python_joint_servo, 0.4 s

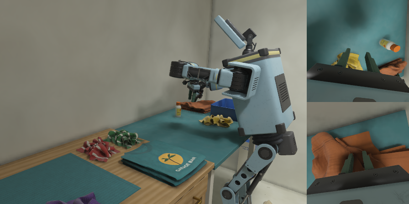R joints 79 42 -61 52 -116 57 8, 674 -448 848, 43 -1 -90, 0 -100 1, 27. L joints 115 17 -98 104 86 -79 -37, 443 5 994, 14 -5 -99, 80 -58 15, 46. Torso joints 466. Base. Camera -391 1504 1381, 60 -76 -24, -78 -62 2
right.servo_j([1.375, 0.725, -1.064, 0.911, -2.023, 1.000, 0.135])
right.gripper.move(0.027)
left.servo_j([2.010, 0.290, -1.711, 1.820, 1.504, -1.382, -0.653])
left.gripper.move(0.046)
torso.move(0.466)
base.move(0.000, 0.000, 0.000)

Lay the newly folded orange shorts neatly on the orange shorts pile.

right.servo_j([1.379, 0.720, -1.063, 0.898, -2.016, 1.006, 0.125])
right.gripper.move(0.020)
left.servo_j([2.011, 0.289, -1.711, 1.819, 1.505, -1.382, -0.653])
